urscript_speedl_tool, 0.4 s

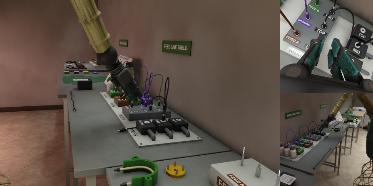R -13 243 1024, 52 79 32, 52 1 -85, 20. Camera 378, 1 22 98, 100 -4 0

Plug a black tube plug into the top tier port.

speedl(in_tool([-0.032, 0.025, -0.035, 0.01, -0.52, 0.01]), a=5)
rq_move(210)
